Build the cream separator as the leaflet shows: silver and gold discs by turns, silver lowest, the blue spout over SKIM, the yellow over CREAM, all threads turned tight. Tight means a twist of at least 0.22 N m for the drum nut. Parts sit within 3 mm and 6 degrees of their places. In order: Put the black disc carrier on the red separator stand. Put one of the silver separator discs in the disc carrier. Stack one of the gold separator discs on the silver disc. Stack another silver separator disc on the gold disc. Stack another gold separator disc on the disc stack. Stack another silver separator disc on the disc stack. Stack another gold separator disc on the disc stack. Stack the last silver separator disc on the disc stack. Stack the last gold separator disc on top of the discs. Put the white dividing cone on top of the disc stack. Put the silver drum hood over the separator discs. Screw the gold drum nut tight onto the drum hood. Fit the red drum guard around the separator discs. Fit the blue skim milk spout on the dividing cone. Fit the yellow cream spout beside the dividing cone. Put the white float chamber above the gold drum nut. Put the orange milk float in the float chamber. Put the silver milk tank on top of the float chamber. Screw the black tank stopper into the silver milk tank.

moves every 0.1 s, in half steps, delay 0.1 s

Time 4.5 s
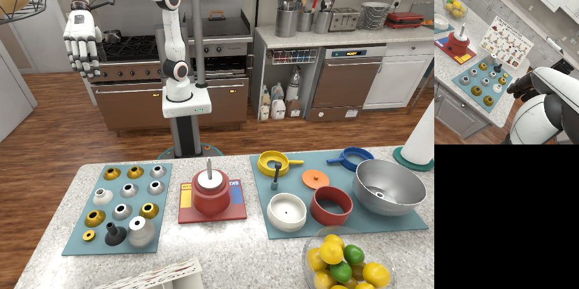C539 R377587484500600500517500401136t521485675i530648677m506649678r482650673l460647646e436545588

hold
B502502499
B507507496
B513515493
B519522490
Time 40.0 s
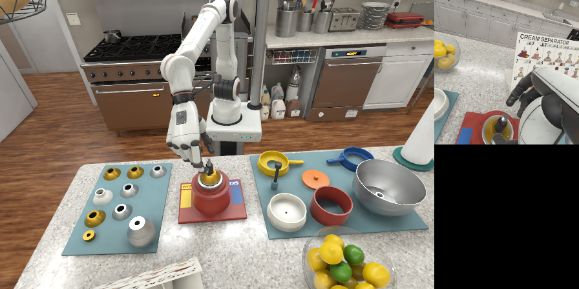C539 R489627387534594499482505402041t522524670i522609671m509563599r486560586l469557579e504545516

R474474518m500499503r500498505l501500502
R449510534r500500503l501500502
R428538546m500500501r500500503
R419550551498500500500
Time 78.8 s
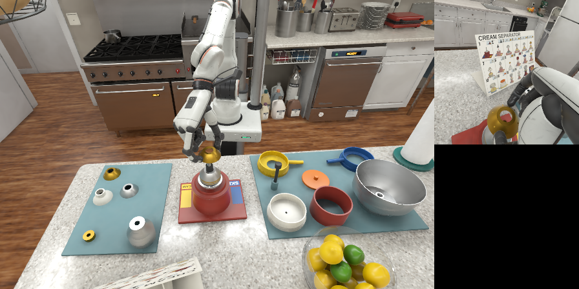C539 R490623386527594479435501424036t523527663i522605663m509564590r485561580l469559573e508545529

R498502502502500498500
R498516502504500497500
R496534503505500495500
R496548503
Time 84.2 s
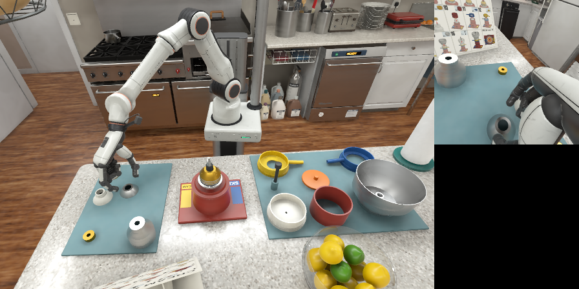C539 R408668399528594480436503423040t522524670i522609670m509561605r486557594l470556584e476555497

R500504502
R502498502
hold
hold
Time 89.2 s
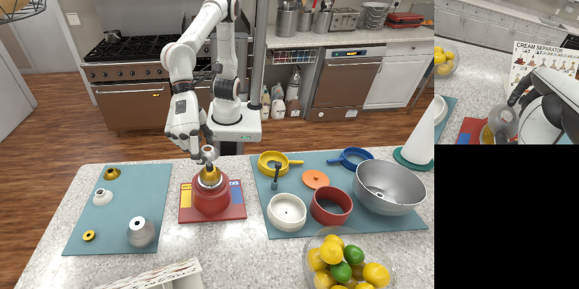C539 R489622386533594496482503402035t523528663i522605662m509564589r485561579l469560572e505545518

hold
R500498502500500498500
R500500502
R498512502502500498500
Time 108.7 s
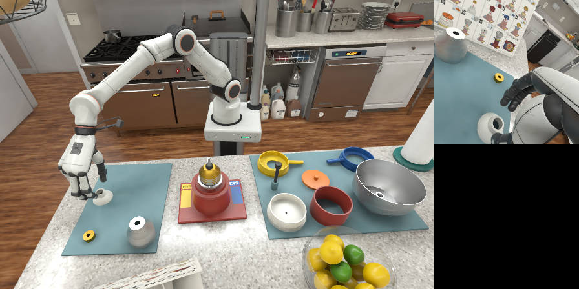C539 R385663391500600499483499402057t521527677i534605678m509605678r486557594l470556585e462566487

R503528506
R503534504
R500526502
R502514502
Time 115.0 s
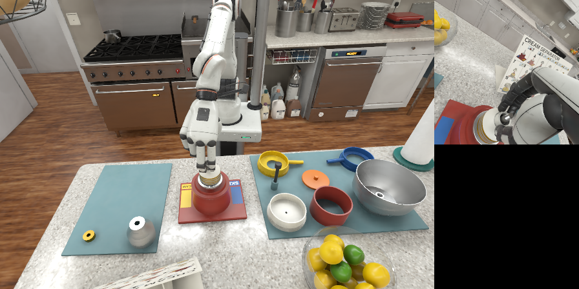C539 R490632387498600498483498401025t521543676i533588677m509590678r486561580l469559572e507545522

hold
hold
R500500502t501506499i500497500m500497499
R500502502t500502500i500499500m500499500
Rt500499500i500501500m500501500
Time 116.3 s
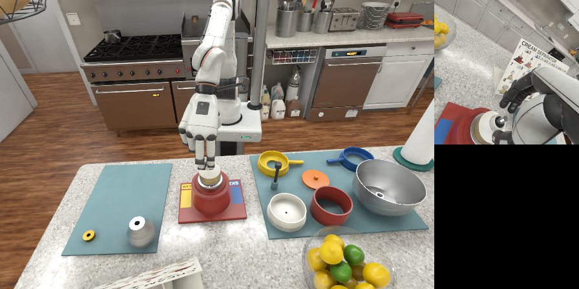C539 R490625387498600498483497401052t521530677i534602678m509604678r486559585l470556577e507545523

R444502466t500483500i500517500m500516500r500499506l500500502
R424526451t500485500i500515500m500514500l500500502
R412536445500502498500t500491500l501500502
R408542443500502498500r500500501l501500503
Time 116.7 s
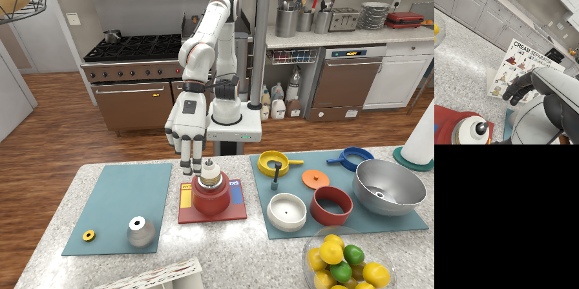C539 R479623380498600498483498401096t521508677i534625678m509625678r486557593l469556581e505545515

R409544445
R410546445l500500502
R412548445
R413552447
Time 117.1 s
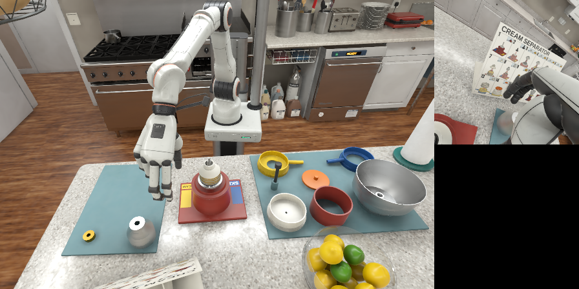C539 R460633368500600500483500401104t521504677i534629678m509629678r486557594l470556584e497550497

R415554448498500500500
R420556452
R431556458
R453546473496502501500
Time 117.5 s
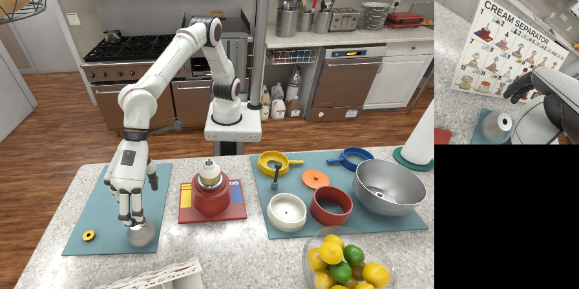C539 R441645356500600501483501401104t521504677i534629678m509629678r486557594l470556584e486559480

R475536486
R489518496
R498504500
hold
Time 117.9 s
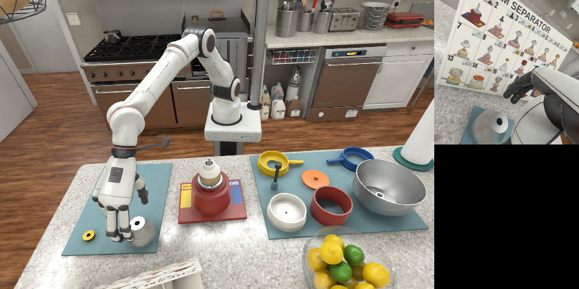C539 R434654351501600500483500401104t521504677i534629678m509629678r486557594l470556584e481564474

hold
hold
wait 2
R503498504
hold
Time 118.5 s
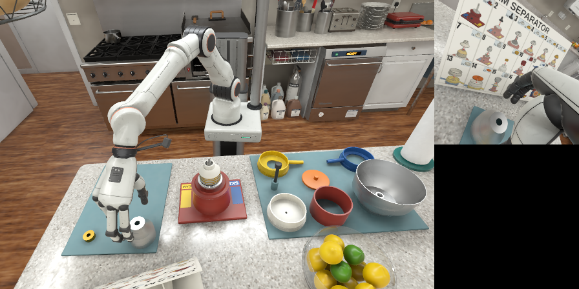C539 R434653351500600499483499402104t521504677i534629678m509629678r486557594l470556584e481564475

R502498502
hold
hold
R498520502
R498542500
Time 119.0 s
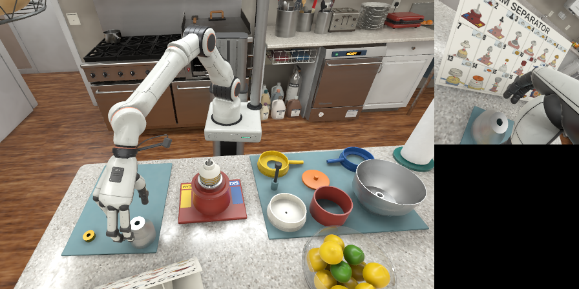C539 R434653351500600499483499402104t521504677i534629678m509629678r486557594l470556584e482564475

R498556500
R500552502
R501548504
R500540502
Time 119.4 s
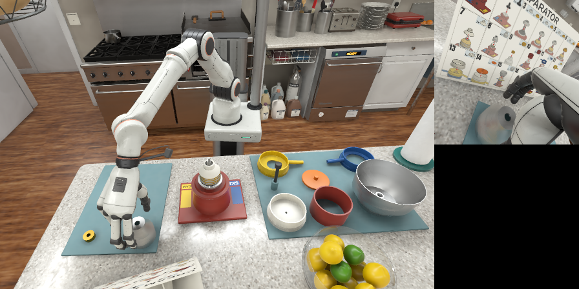C539 R434664351500600499483499402104t521504677i534629678m509629678r486557594l470556584e480566472

R500522502
hold
hold
hold
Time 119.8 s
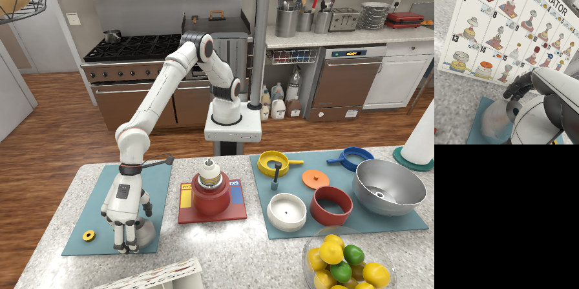C539 R434670351500600499483499402104t521504677i534629678m509629678r486557594l470556584e479568471

Rt500502500i500497500m500497500
Rt500508500i500491500m500492500
Rt500512500i500487500m500488500
Rt500511500i500487500m500488500
Rt500510500i500495500m500495500
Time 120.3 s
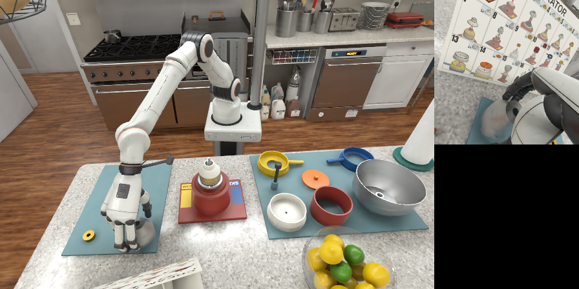C539 R434670351500600499483499402084t521513677i534618678m509619678r486557594l470556584e479568471

Rt500498500i500495500m500501500
Rt500506500i500497500m500497499r500500499l501500499
Rt501515499i499492500m500491499r500500496l501500496
R500496502t502523498i499490499m500488498
R500486502m500490498r500500496l501501496
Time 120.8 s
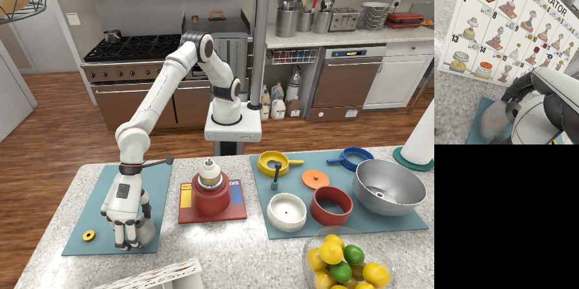C539 R434670351500600499483499402076t521516677i534614678m509615678r486557591l470556582e479568471

R502472502t501524497i499487499m500488498r500500496l501501496
R505452503r500500496
R507436507r500501496l500501497
R516414512r499501496l500501497
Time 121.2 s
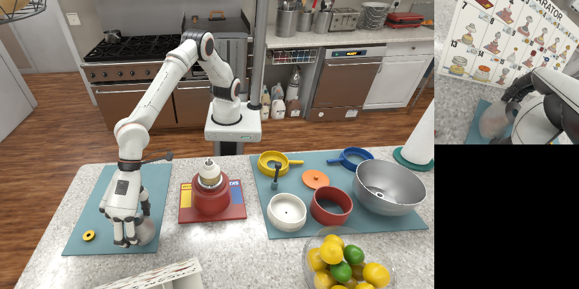C539 R434665351500600499483499402075t521517677i534613678m509614678r487557587l470557578e480566472

R529402520
R543400528r499501497l500501497
R554404534
R563410541r500502498l500501498
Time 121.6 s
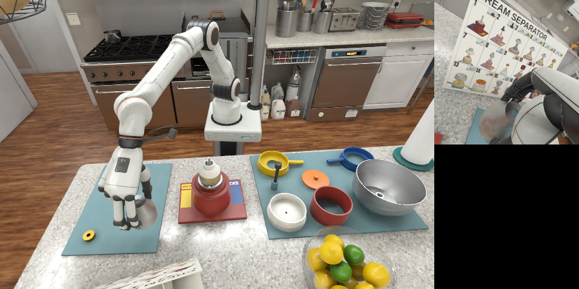C539 R440645355500600498482498402075t521517677i534613678m509614678r486557582l470558574e486559481

R568416544
R572424547r500502499
R577430551
R581436552r499502499
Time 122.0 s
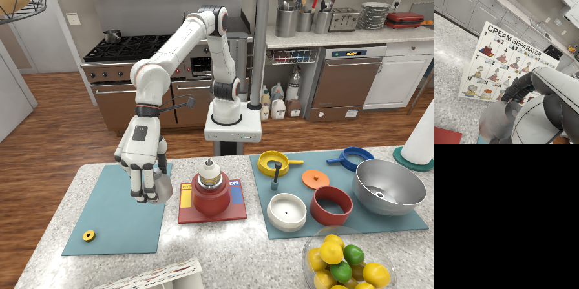C539 R454627364499600498482498402075t521517677i534613678m509614678r486559580l469559572e495551494

R583442554
R586450557
R588458559
R586470555
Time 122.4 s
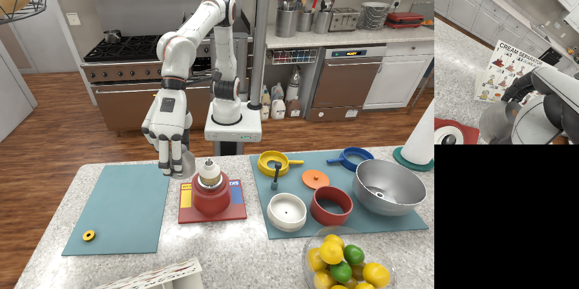C539 R472615376499600498482498402075t521517677i534613678m509614678r485561580l469559572e503546510

R577486551
R554504536
R532516521
R514516510
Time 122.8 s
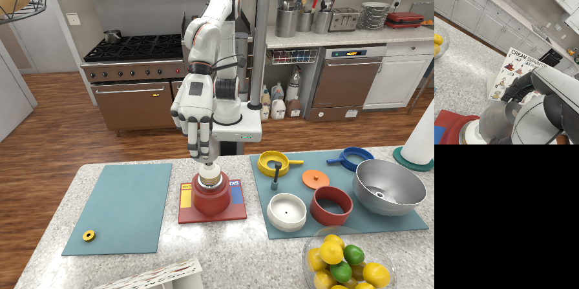C539 R488611386499600498482497402075t521517677i534613678m509614678r485561580l469559572e507545523

hold
hold
hold
R498522498500500498500
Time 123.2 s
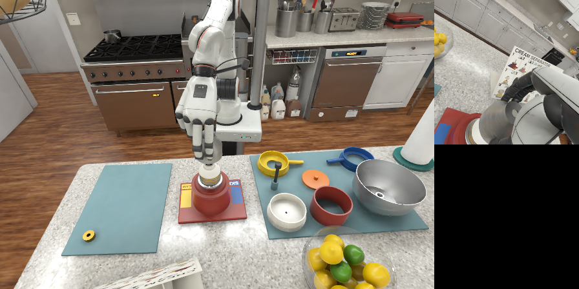C539 R490613387500600499482499402075t521517677i534613678m509614678r485561580l469559572e507545524

R497544496
R498548498
R498536500
R498532502
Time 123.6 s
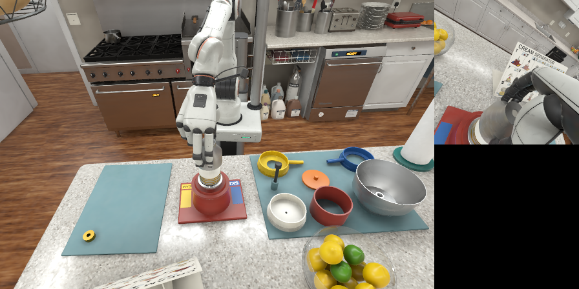C539 R490622386501600499483499402075t521517677i534613678m509614678r485561580l469559572e507545522

R498534502
R500540502
R500546502
R500540502
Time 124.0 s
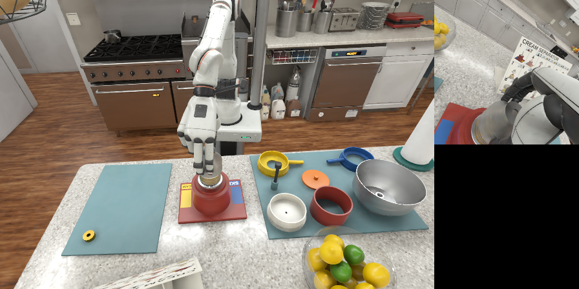C539 R490629386501600499483499402075t521517677i534613678m509614678r485561580l469559572e506545521

R498530502
R498526502
R500526502
R500516502
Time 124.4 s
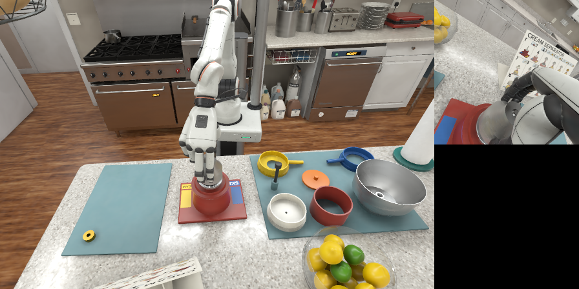C539 R490638387501600499483499402075t521517677i534613678m509614678r485561580l469559572e506545519

hold
Rt502524497
hold
hold
hold
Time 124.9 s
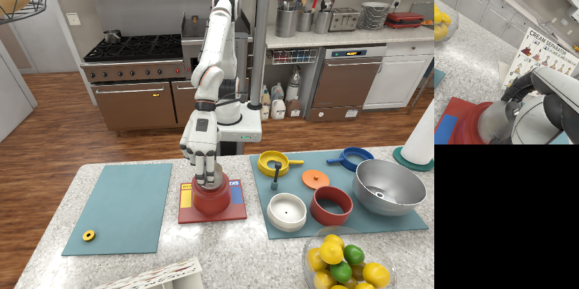C539 R490640387501600498482499402076t521517677i534613678m509614678r485561580l469559572e506545518

R500500502t501512499i499494499m500494499
Rt499500500i500499500m500499500
R500502502t500499500i500501500m500501500
Rt500499500i500502500m500502500
Rt501499500i500502500m500502500
R498496502t501498500i500503500m500503500
R498484502t500492500i500509500m500508500r500497504l501498504
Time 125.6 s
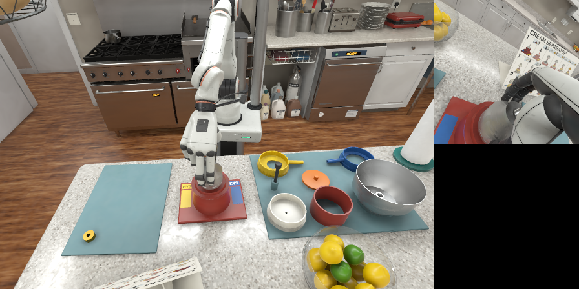C539 R490640387501600499482499402082t522514677i534616678m509618678r485561580l469559572e506545518

R498468500t500489500i500513500m500512500r501496505l500498504
R500452500t500492500r500498509l501497505
R500442502i499504500r500499506l501499507
R498444502m500501500r500499504l501499505
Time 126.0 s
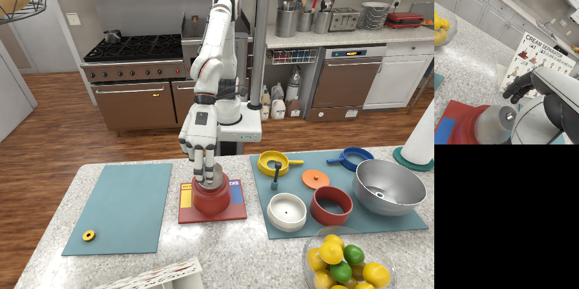C539 R490633386501600498482498402103t521504677i534629678m509629678r486557588l469556578e506545520

R498454502r500500503l501500505
R500476502r500500503
Rr500500503l500500502
Rr500500502l500500501
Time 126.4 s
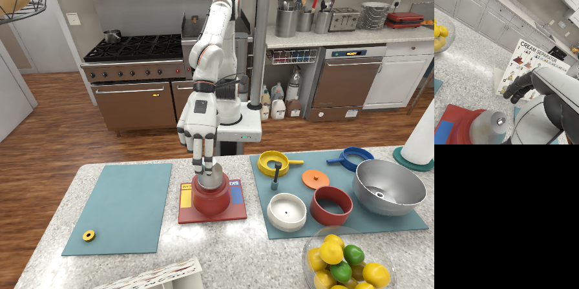C539 R490625387501600498482499402104t521503677i533629678m509629678r486557592l470555584e507545522

hold
hold
hold
R498498500
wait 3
R488482498t500505500i500496500m500495500
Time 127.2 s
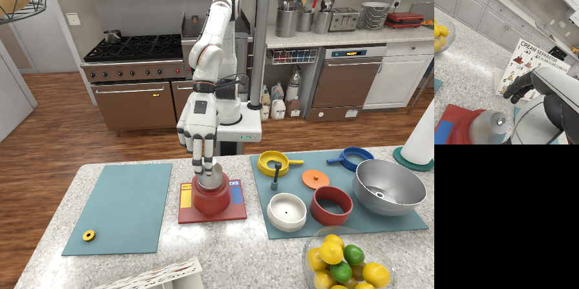C539 R490625386501600499482499402104t521503677i533629678m509629678r486557594l470555585e507545522

R470466492500502500500t500511500i500490500m500489500
R442472481500504500500t500511500i500490500m500488500
R416492471500506500500t500511500i500490500m500488500
R399512465500506500500t500510500i500489500m500488500
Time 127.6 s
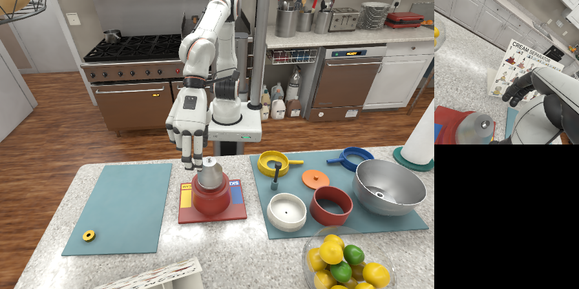C539 R480620383500600499481499402082t522514677i533618678m509617678r486557594l470555585e506545519

R395522464500506500500t500510500i500489500m500489500
R395532466t500509500i500495500m500494500
R397536465498504502500t500502500i500495500m500497500
R399540465498506502500t500503500
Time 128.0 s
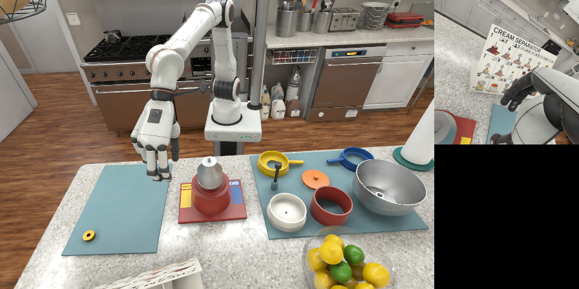C539 R458626375501600500477500403059t522526677i533608678m509605678r486557594l470555585e500547505

R399542465498506502500t500501499m500498499
R400546467496506503500t500509499i500495499m500495499r500501497l500500498
R402548469t500501500i500499500m500499500r500501500l501500500
R404550468498504502500i500501500m500502501r500500501
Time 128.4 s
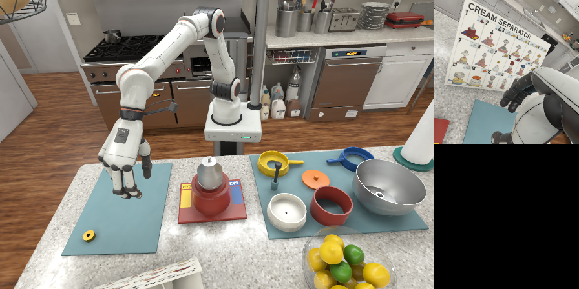C539 R435635367501600500474500404049t522531676i533602678m509602677r486557592l470556584e490553491

R404552466498506502500l500500501
R408554468496506503500m500501500
R410554469496504503500
R408558468498506502500
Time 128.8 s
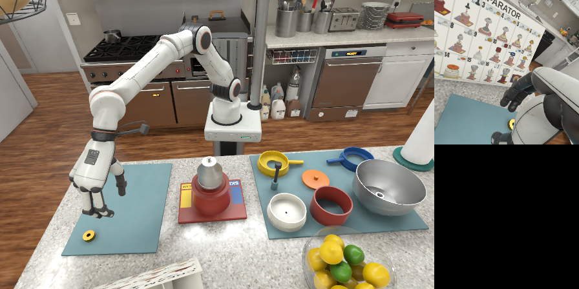C539 R414647360501600500471500404054t522529677i533604678m509604678r486557594l469555585e477563479

R412562467
R421564472496504503500
R432560478497506505500
R453550485
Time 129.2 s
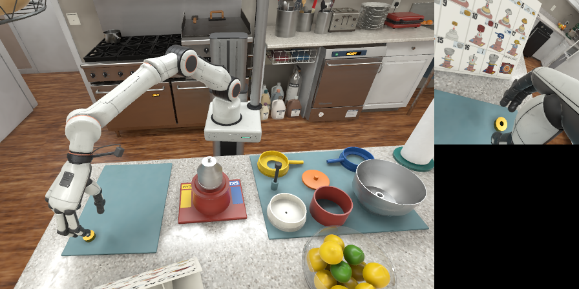C539 R395661353501600500468501405054t522529677i533604678m509604678r486557594l469555585e464579468

R476538490
R493518495496502503500
hold
R502496502
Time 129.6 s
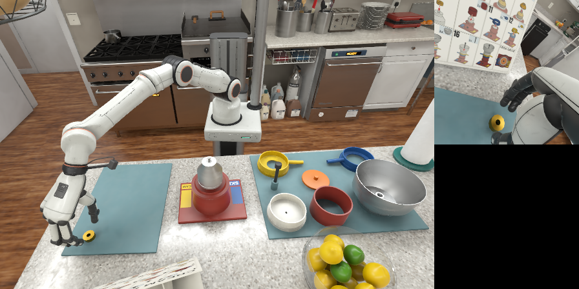C539 R390669351500600499466499406054t522529677i533604678m509604678r486557594l469555585e460587464

hold
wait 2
R504496501
R506496501
hold
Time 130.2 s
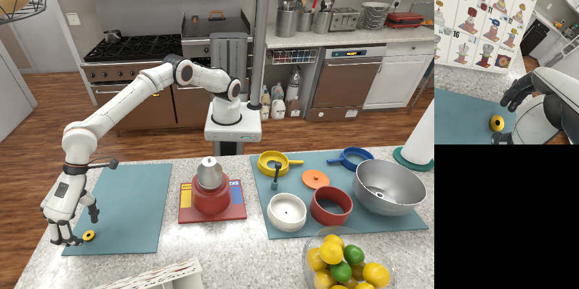C539 R390668351500600499466499406054t522529677i533604678m509604678r486557594l469555585e460586465

hold
hold
R499514504
R499530504
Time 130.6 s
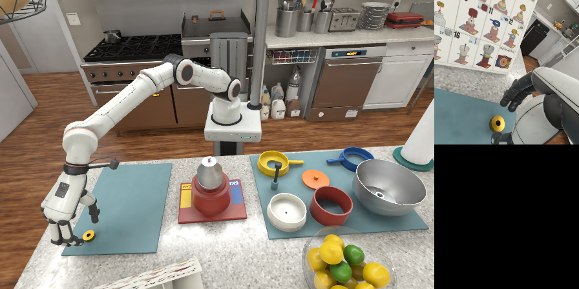C539 R390668351500600499466499406054t522529677i533604678m509604678r486557594l469555585e461586465

R498536502
R500526502
R500512502
hold
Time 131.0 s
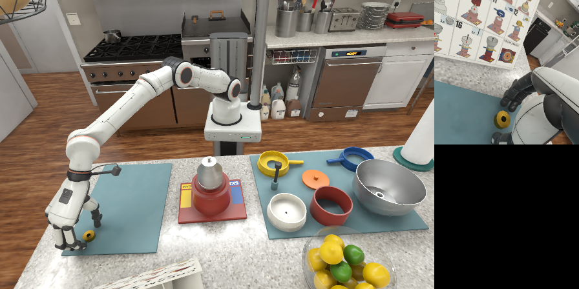C539 R390676351500600499466499406054t522529677i533604678m509604678r486557594l469555585e460588464

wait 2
Rt500506500i500494500m500494500
Rt500511500i500488500m500489500
Rt500512500i500487500m500488500
Rt500510500i500493500m500489500
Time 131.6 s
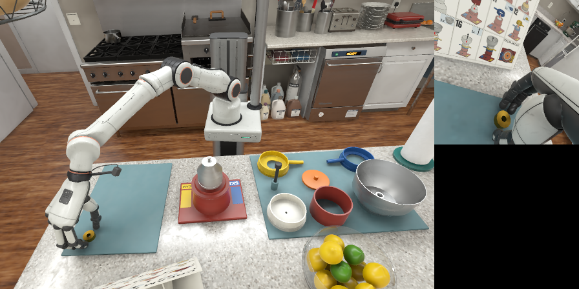C539 R390676351500600499466499406033t522539677i534593678m509594678r486557594l469555585e459588464

Rt500503500i500494500m500495500
Rt500501499i500497499m500499499
Rt500508497i499495498m500496497r500500497l501500497
Rt501516496i499493498m500493497r500500496l501501496
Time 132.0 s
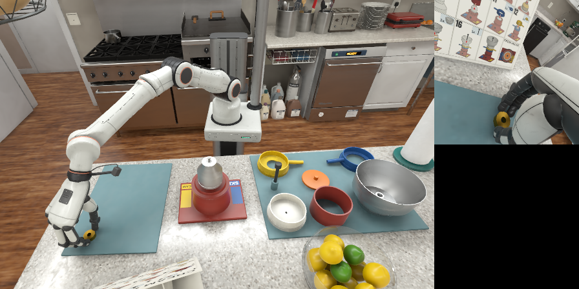C539 R390676351500600499466499406029t522540677i534589678m509590678r486557594l469555585e459588464

R502490502t501512497i499495498m500495498r500500496
R502478502t501512497i499494498r500500496l501501496
R507460503500494500500r500500496
R513442506500484500500r500501496l501501497
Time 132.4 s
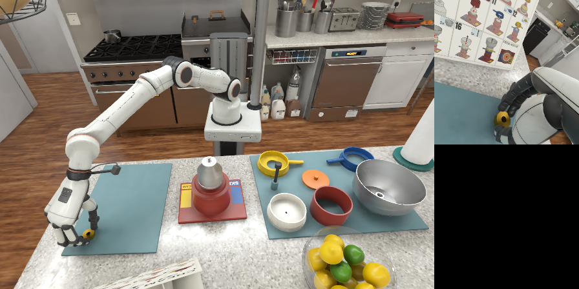C539 R390673351500600499466499406026t522542676i534589678m509590677r486557588l470557579e460588464

R528424512500472500500t501512497m500494498r500501496l500501497
R552412520500462500500t501514496i499492498m500493497r500501496l500501497
R573410527500456500500t501516496m500492497r500501496l500501497
R586416531500452498500t501517496i499491498l500501497
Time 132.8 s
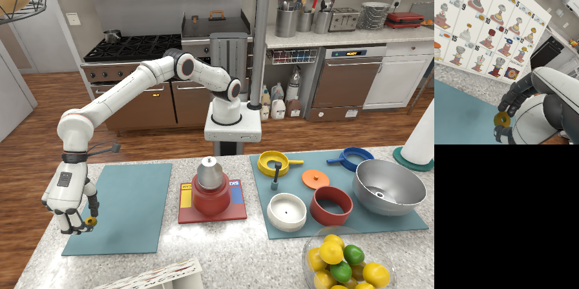C539 R400655355499600498494498400026t522542676i534589678m509590677r486558582l470558575e463579469

R594424534502452498500r499502498
R599432535504452497500r499502498
R603436537503450495500
R603440537503450495500
